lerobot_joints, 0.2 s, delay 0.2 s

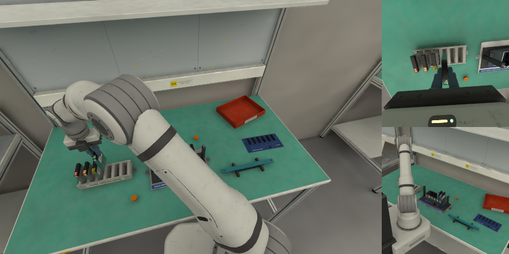R joints -54 44 78 -2 59 45, 433 508 180, 1 -5 -100, 19 -98 5, 13. Torso joints 564. Base. Camera 3 147 775, 68 -4 -73, -5 -100 0
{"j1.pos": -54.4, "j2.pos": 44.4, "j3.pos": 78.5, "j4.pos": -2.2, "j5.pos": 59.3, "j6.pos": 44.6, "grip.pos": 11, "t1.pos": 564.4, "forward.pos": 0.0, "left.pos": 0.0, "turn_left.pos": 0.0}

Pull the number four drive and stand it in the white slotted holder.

{"j1.pos": -54.3, "j2.pos": 47.0, "j3.pos": 79.5, "j4.pos": -2.2, "j5.pos": 55.4, "j6.pos": 44.7, "grip.pos": 0, "t1.pos": 564.5, "forward.pos": 0.0, "left.pos": 0.0, "turn_left.pos": 0.0}
